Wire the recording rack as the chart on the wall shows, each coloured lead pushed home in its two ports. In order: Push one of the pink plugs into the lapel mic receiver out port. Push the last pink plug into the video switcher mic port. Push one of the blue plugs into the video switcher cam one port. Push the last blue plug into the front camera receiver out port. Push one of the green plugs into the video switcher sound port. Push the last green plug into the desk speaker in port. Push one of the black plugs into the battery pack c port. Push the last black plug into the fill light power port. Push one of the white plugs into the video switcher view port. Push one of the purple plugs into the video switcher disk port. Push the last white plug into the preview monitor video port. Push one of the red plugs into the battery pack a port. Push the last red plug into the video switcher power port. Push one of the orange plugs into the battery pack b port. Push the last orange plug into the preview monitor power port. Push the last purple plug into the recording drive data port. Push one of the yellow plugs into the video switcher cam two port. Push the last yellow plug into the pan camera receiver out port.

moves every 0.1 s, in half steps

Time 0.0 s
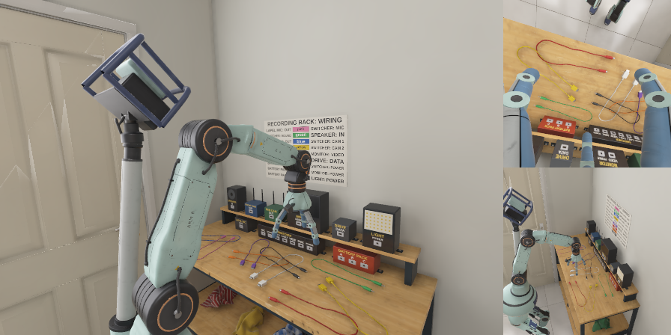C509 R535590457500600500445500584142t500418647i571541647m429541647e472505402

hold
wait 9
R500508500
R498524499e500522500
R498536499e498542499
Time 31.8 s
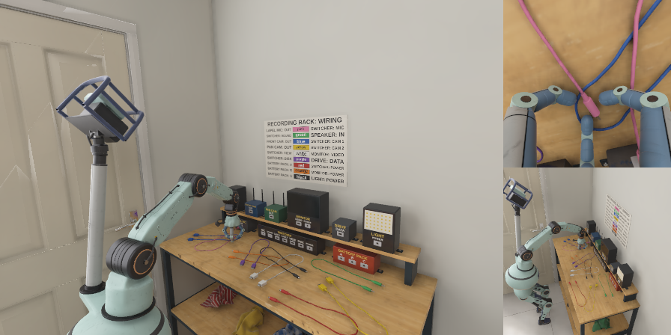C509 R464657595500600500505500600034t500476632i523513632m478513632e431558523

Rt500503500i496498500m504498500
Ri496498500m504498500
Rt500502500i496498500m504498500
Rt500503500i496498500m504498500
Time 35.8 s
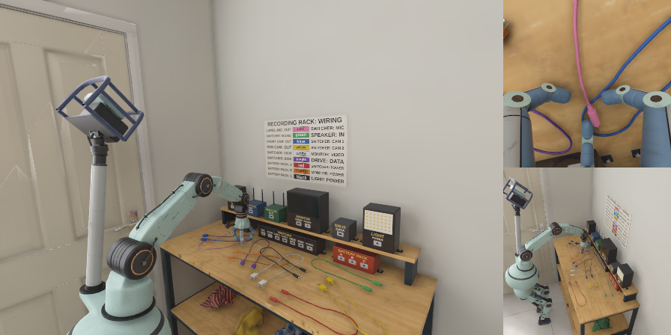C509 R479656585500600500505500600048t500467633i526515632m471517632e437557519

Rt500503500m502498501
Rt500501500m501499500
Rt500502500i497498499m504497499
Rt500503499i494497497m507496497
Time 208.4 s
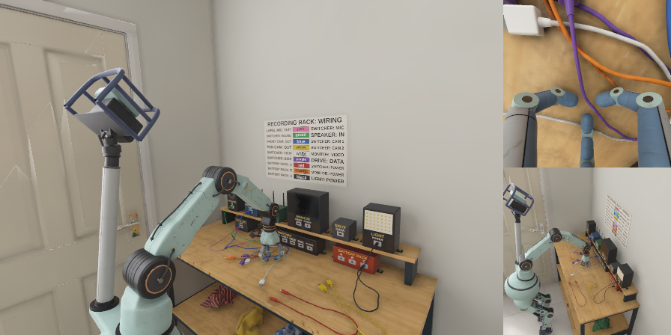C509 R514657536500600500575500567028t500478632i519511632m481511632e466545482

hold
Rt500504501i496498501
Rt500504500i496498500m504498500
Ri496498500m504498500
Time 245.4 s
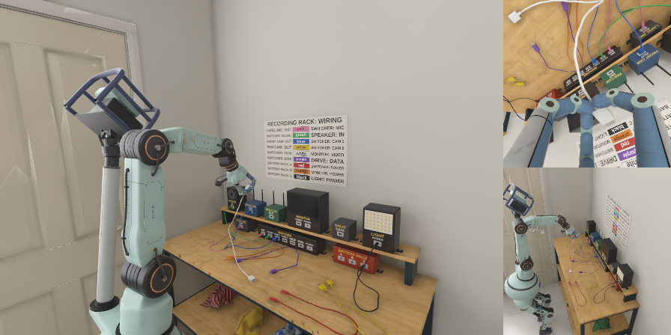C509 R491573529535586538523453585005t500502632i515508632m488506631e423509430

R521578535490500510500
R528580532491500508500
R533578528491500508500
R537578523491500508500
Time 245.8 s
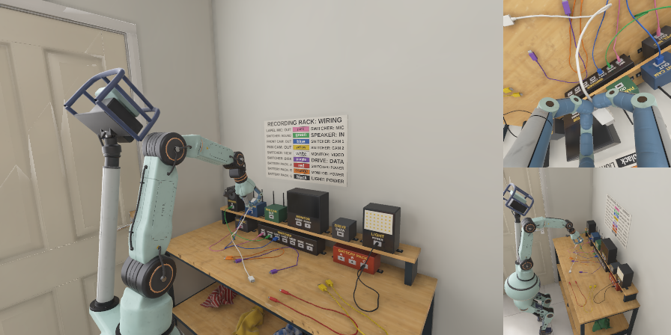C509 R497590536528591531526462589005t500501632i515508632m488506631e432512444

R539578520491500508500
R541576517491500508500
R545576514491500508500
R547576515492500507500
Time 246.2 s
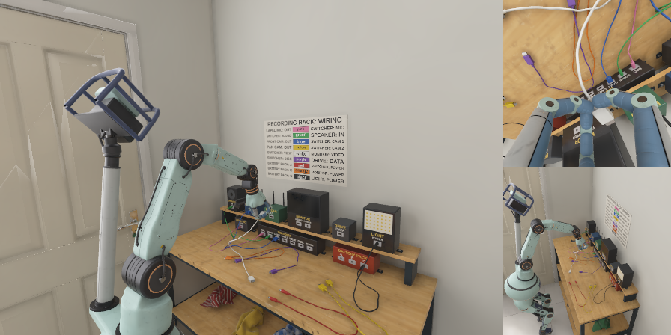C509 R507608539522595524528470591005t500501632i515508632m488506631e442518457

R545576514492500507500
R545576514491500508500
R547578511493502508500
R546578508495502504500
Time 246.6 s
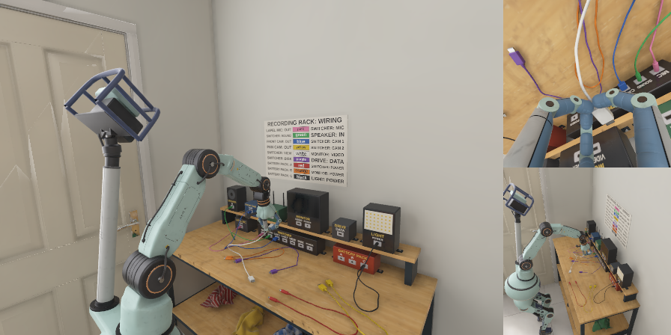C509 R517625542516597518530478593005t500501632i515508632m488506631e454527469

R546576503496504502500
R547576502496506502500
R544572500496506502500
R540564498499506502500
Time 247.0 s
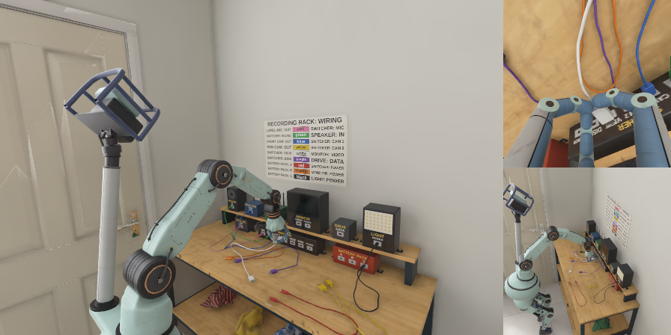C509 R527641542514598514534482592005t500501632i515508632m488506631e464538476

R533552498499504502500
R523540499
R514526499500502500500
hold
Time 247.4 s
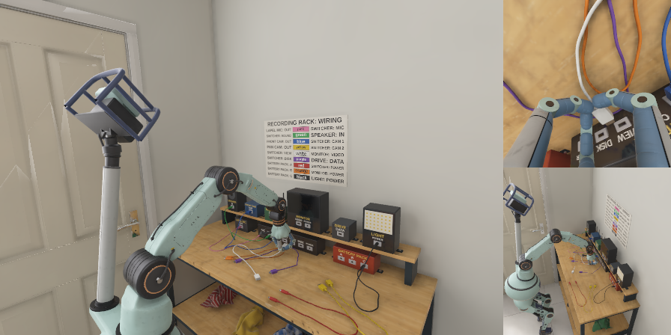C509 R531649541513598513537483591005t500501632i515508632m488506631e469545479

hold
hold
R501500503
R508506509
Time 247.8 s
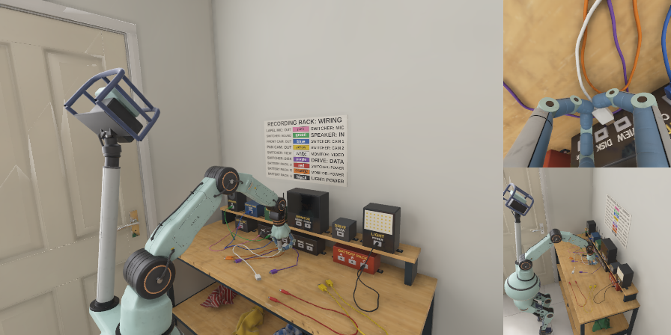C509 R531649542514598513536482591005t500501632i515508632m488506631e469545479

R517512519498498499500
R519514523
R519512520
R510506510501498498500
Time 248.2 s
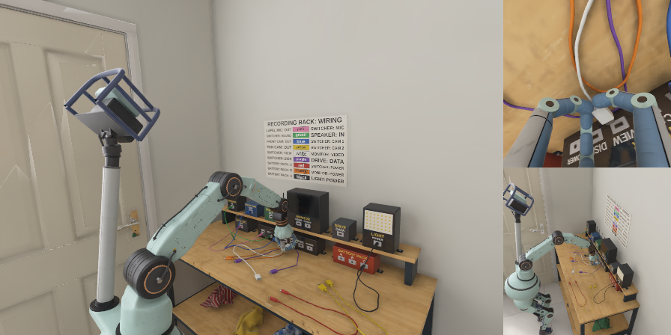C509 R535652546514598513535483592005t500501632i515508632m488506631e472551482

R502502504
hold
R500500500
R502500501
R507502508
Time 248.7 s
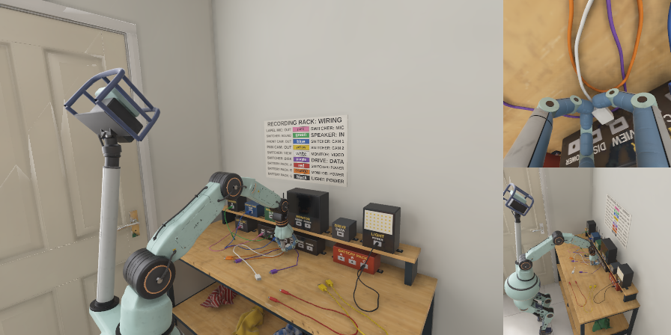C509 R536652546514598513535483592005t500501632i515508632m488506631e472551483

R511504518500502500500
R511504520
R511504518
R506502510
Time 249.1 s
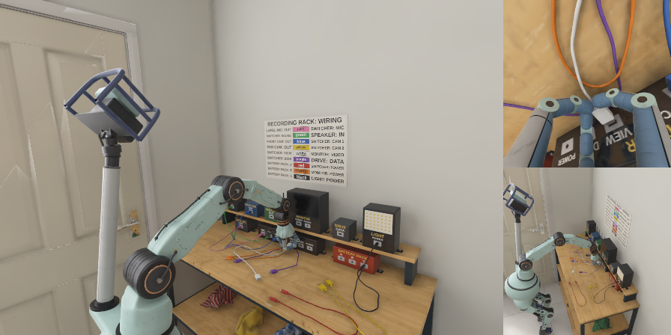C509 R538652550514598513536483592005t500501632i515508632m488506631e473556485

hold
hold
hold
R504500500
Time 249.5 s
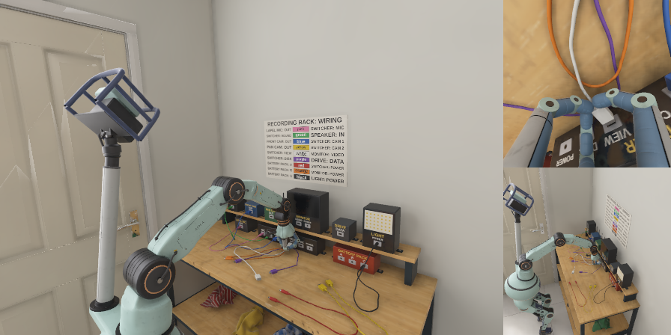C509 R538652551514598513536483592005t500501632i515508632m488506631e473556485

R508502502
R507504504
R507504504
R507502504
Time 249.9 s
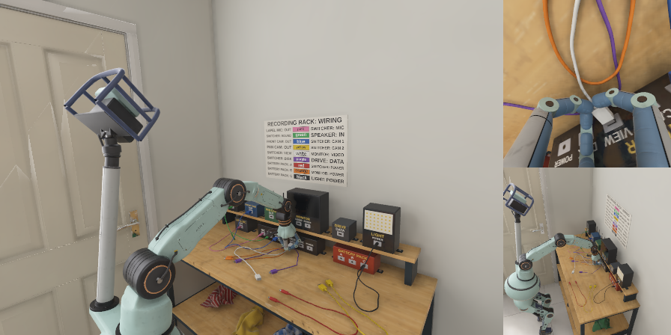C509 R540653551514598513536483592005t500501632i516507632m488505631e474558486

R504500505i495498497m504499498
R504500505t500503497i494498496
R503498506t500504497i493498496m504499498
R503494506505500496500i492498496m505499497
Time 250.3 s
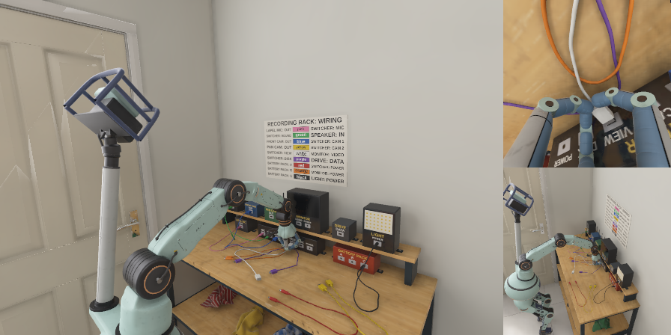C509 R540653551515598514536482592003t500501632i516506632m490504631e475558486

R502490504512500491500t500505496i491498495
R501486503514500487500i490498495m506499496
R502486504514500487500t500506495i489497494
R503488506514500487500t500505497i491499496m505499497
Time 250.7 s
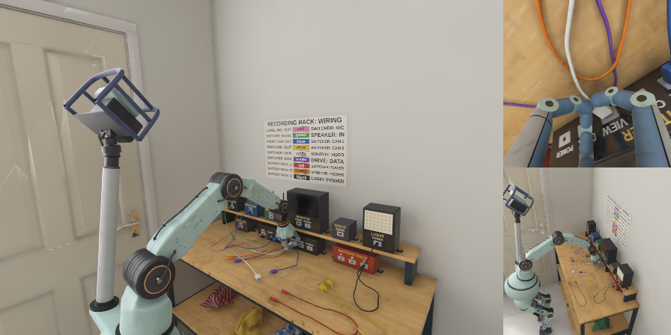C509 R540651552524594523534470589003t500501632i516505632m490504631e472552483

R505488507513500489500t500503498i494500498m502501499
R504490509508500493500
hold
Ri492500496m503500497
Rt500505496i491500496m504499497
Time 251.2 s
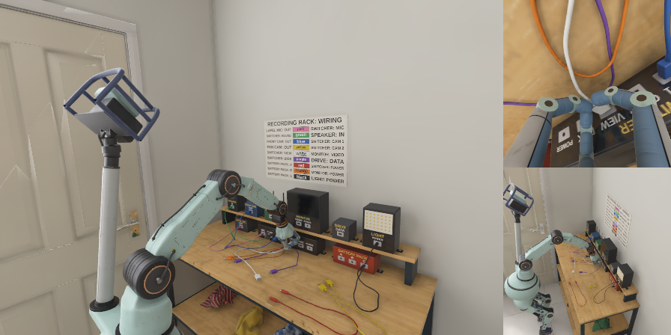C509 R541650552527592527532465588004t500500633i517505632m489505631e471549482

Rt500506496i490499495m505498497
R505498507
R506498510t500507495i489499494m507498496
R508498514
R512496516t500508494i488498493m508497495
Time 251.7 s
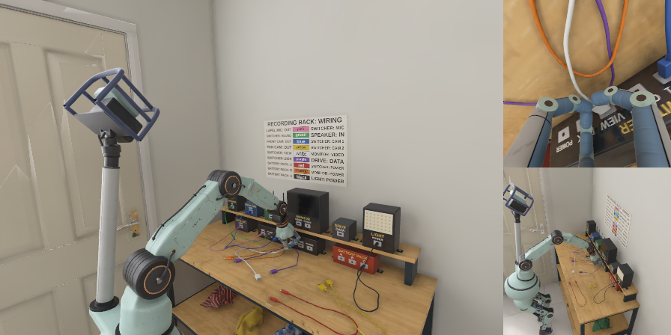C509 R541650552527592527532465588004t500499633i517504632m489505631e471549482

R512496519t500509493i487498492m508497494
R511500518i486498492m509496494
hold
Rt500511492i485498491m510497493
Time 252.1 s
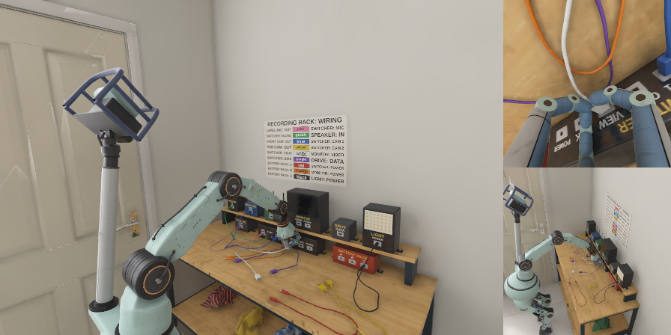C509 R542650553527592527533465588004t500498633i517503632m490503631e471551482

Rt500512491i484498490m511496492
hold
Rt500513491i483497489m512496491
R511500518
Rt500514490i482496488m513495490
R512500519t500514489i481496487m513495489
hold
R513500521
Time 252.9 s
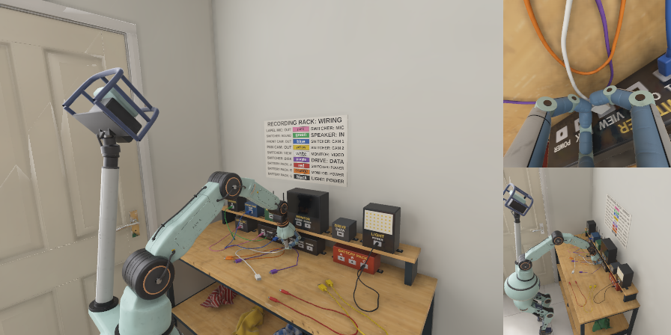C509 R542650553527592527533465588003t500498632i517503632m490503631e472551483

hold
hold
R506500510i482495487
R498500503t500506494i486498491m508499493
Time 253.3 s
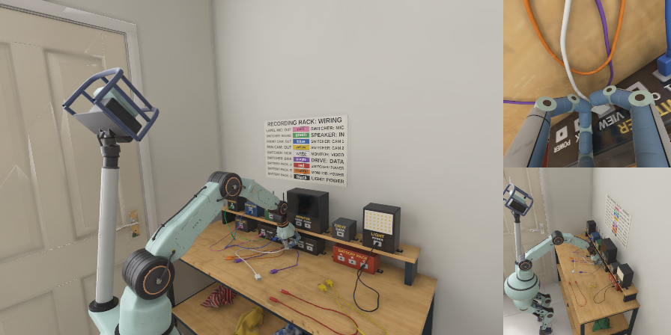C509 R542650553527592527533464588003t500499632i516503632m490503631e471550482

R496500500t500490500i497504497m497504499
R496498500t500482501i504508501m489509502
Rt500478503i506509501m488509503
R497496498t500481502i507508502m490508503
